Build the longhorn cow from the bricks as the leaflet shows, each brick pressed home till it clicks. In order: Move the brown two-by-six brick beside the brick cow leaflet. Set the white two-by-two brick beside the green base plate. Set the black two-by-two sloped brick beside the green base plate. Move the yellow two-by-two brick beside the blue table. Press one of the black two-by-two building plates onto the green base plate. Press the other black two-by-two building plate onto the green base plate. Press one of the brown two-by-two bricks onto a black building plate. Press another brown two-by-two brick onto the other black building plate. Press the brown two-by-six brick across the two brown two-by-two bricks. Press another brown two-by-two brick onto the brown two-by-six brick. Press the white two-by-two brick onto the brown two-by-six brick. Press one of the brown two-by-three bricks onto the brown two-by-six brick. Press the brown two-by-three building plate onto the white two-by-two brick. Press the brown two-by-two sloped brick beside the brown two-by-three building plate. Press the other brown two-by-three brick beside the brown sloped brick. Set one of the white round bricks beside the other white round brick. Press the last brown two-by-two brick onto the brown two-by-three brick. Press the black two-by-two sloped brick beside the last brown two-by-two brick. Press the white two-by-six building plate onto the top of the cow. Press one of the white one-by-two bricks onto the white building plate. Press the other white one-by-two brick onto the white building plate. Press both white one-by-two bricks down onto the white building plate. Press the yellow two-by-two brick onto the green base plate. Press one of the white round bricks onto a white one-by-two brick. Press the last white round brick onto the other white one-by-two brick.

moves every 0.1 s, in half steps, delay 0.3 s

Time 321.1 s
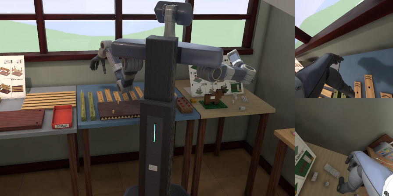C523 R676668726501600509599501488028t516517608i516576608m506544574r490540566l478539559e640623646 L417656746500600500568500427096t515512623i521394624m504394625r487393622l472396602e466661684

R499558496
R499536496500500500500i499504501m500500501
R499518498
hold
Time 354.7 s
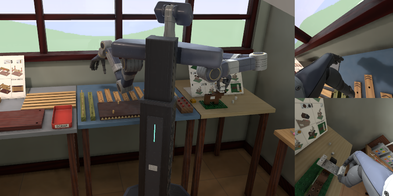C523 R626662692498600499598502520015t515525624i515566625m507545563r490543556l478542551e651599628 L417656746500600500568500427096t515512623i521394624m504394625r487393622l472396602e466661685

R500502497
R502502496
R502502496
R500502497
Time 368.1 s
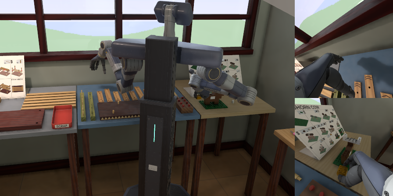C523 R591675683481582554594500533015t515526624i515567625m506545562r490543556l478542550e644645614 L417656746500600500568500427096t515512623i521394624m504394625r487393622l472396602e466660684

R592500458500506500500e512396370
R598500479498506501500e496402388
R600500500498506501500e490418423
R597498520500506500500e496434465
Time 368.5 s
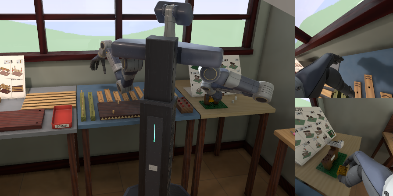C523 R610674671484582556596500528015t515526624i515567625m506545562r490543556l478542550e651624586 L417656745500600500568500427096t515512623i521394624m504394625r487393622l472396602e466660684

R584502533502506499500e503460498
R567510539500506500500
R541522549500506500500
R515534557
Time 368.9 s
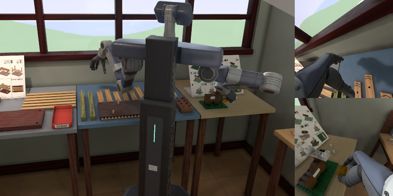C523 R631675674486582556597500524015t515526624i515567625m506545562r490543556l478542550e650610576 L417656746500600500568500427096t515512623i521394624m504394625r487393622l472396602e466660684

R495540555500504497500e515550570
R489538544e507544566
R490532529500504500500e501540540
R496524511e496534514
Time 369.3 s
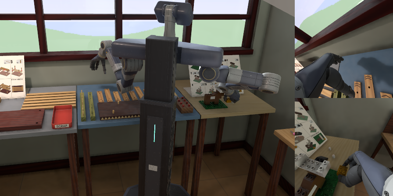C523 R636682686488582556598500521015t515526624i515567625m506545562r490543556l478542550e653617588 L417656746500600500568500427096t515512623i521394624m504394625r487393622l472396602e466660684

R498516501e493530495
R499508498e493526491
R499504498e495518491
hold
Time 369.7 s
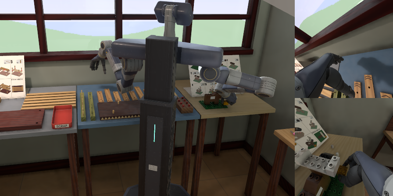C523 R635688691489582556598500519015t515526624i515567625m506545562r490543556l478542550e652625592 L417656745500600500568500427096t515512623i521394624m504394625r487393622l472396602e466660684

hold
hold
hold
hold
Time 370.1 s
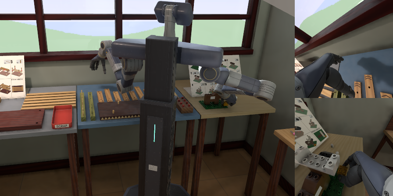C523 R635688691489582556598500519015t515526624i515567625m506545562r490543556l478542550e651627591 L417656745500600500568500427096t515512623i521394624m504394625r487393622l472396602e466660684

Rt501523492
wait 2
R502504499502498499500
R502508499502496499500
R499508498
R499504498
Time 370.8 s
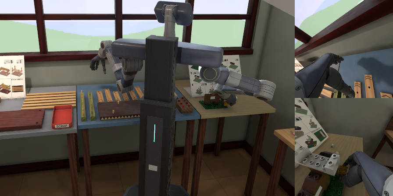C523 R635688691489582556598500519015t514526624i515567625m506545562r490543556l478542550e651627591 L417656746500600500568500427096t515512623i521394624m504394625r487393622l472396602e466660684

R502504499
R502504499
R499504498
R499504498
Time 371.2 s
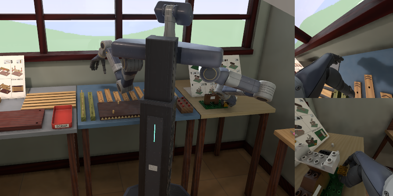C523 R635690691488582557598500521015t514526624i515567625m506545562r490543556l478542550e651628591 L417656745500600500568500427096t515512623i521394624m504394625r487393622l472396602e466660684

R499508498
R499510498
R500514497500500500500
R500516497
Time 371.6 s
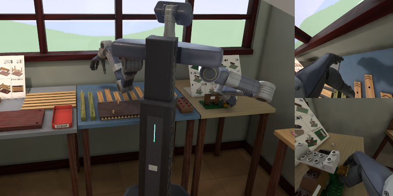C523 R635691691489581557598499521015t515526624i515567625m506545562r490543556l478542550e651629591 L417656745500600500568500427096t515512623i521394624m504394625r487393622l472396602e466660684

R499514498
hold
hold
hold
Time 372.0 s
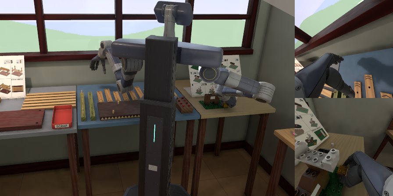C523 R635692691489581557598499521015t516526624i515567625m506545562r490543556l478542550e650630590 L417656745500600500568500427096t515512623i521394624m504394625r487393622l472396602e466660684

hold
R500506500
R500500500t499517496i503482495
R499500498t500506499i501494499
Rt501500500i500501500
Rt501499500i500502500
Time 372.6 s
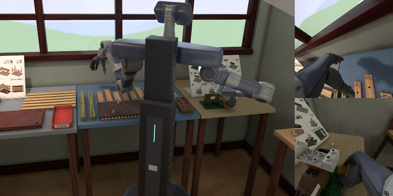C523 R635691691489581557598499521015t515526624i515567625m506545562r490543556l478542550e650629590 L417656746500600500568500427096t515512623i521394624m504394625r487393622l472396602e466660684

Rt500497500i500503500
Rt500496500i500504500
Rt499495500i500505500m500499505r500498504l500498504
Rt499495500m500498507l501497504
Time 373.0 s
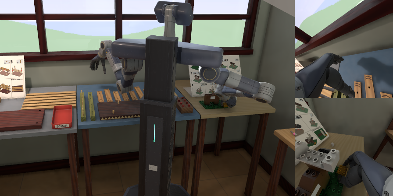C523 R635691691489581557598499521018t516524624i515570625m506545562r490543556l478542550e650630590 L417656745500600500568500427096t515512623i521394624m504394625r487393622l472396602e466660684

Rt499498500m500499508r500498507l500499504
Rm500500506r500500504l500500502
R500496497m500500505r500500504l500500502
R502480499e507482505
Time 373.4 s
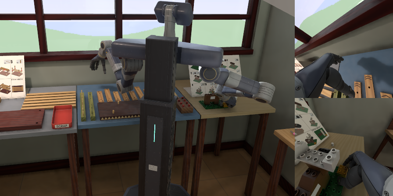C523 R635692691489581557598499521025t515519624i515574625m506543569r490541560l478540554e650630590 L417656746500600500568500427096t515512623i521394624m504394625r487393622l472396602e466660684

R506466498497500500500i500499500r500499503l501499504
R522468495490498497500t501505500i501495500m500500499r500499501l501499503
R539478495483494495500t500502500i500497500m500500501r500500501
R556482497477492493500t501506500i501494499m500501500e516422518
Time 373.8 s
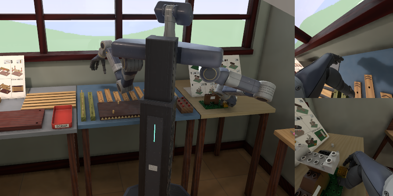C523 R636688691489582556598499521025t515519624i515575625m506543574r490541565l478539557e652626591 L417656745500600500568500427096t515512623i521394624m504394625r487393622l472396602e466660684

R564484503471490492500t500501500i500499500m500500501e514412534
R553486525468490492500t500503500i500496500e511426563
R534490547467490490500t499500501i499501501e504442592
R519494572466490489500t500504499i500496499m500500499e495460619
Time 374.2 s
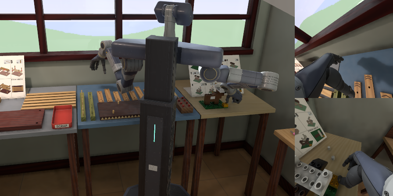C523 R647684690490591541596499526018t515524624i516569625m506544574r490540566l479539559e655610595 L417656745500600500568500427096t515512623i521394624m504394625r487393622l472396602e466660684

R505496587466490489500t500499500i500499500m499500500e484478628
R501498576471490490500t500499500i500501500e477490610
R501500553477492490500m500500501e476494583
R502502522482496494500
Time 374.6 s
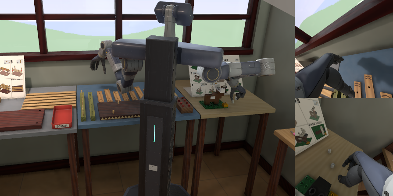C523 R652683704495599515594500534014t515526624i515567625m506543574r490540566l479539559e654601619 L417656746500600500568500427096t515512623i521394624m504394625r487393622l472396602e466661685

R503506500489496496500
R502506493
R501502494499500498500
R500500497
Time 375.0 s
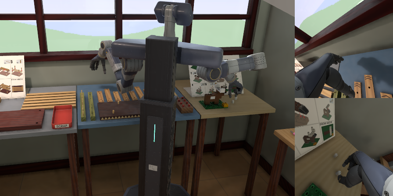C523 R653684710499600501592500539018t515524624i515570625m506543575r490540566l479539559e650600630 L417656746500600500568500427096t515512623i521394624m504394625r487393622l472396602e466661685

R500500500500500500500
hold
hold
hold
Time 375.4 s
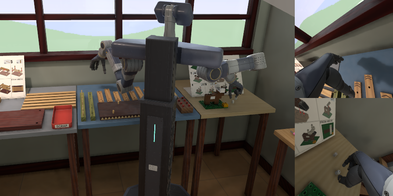C523 R653685710500600500592500539018t515524624i515570625m506543575r490540566l479539559e650600631 L417656746500600500568500427096t515512623i521394624m504394625r487393622l472396602e465661685

R500510497
R500522497
R500526500
R500522500
R500518497
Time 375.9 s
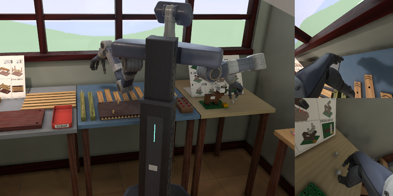C523 R653687710500600500592500539018t515524624i515570625m506543575r490540566l479539559e650602631 L417656745500600500568500427096t515512623i521394624m504394625r487393622l472396602e465661685

R500516497
R499510498
R499502498
hold
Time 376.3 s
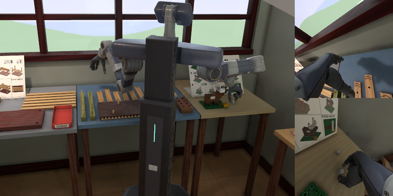C523 R653692710500600500592500539018t515524624i515570625m506543575r490540566l479539559e650605632 L417656746500600500568500427096t515512623i521394624m504394625r487393622l472396602e465661685

Rt500504500i500496500
Rt500505500i500495500
Rt500505500
Rt500504500i500495500
Rt500504500i500495500
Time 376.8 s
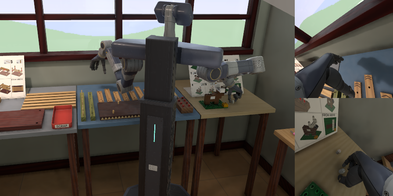C523 R653692710500600500592500539013t515527624i515567625m506543575r490540566l479539559e650606632 L417656745500600500568500427096t515512623i521394624m504394625r487393622l472396602e466661685

Ri500495500
Rt500504500i500495500
Rt500504500i501495500
Rt500501499i500497499
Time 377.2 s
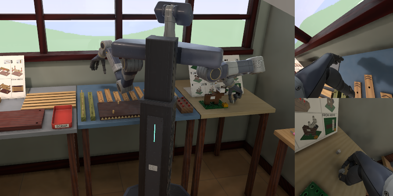C523 R653692710500600500592500539006t515532624i516561626m506543575r490540566l479539559e650606632 L417656746500600500568500427096t515512623i521394624m504394625r487393622l472396602e466661685

Rt500506498i501493497m500500498r500500499l500501499
Rt501511497i502489496m500500497r500500497l500500498
Rt501513496i502489496m500500497l501500497
Ri502489496m500500497r500500497l501501497
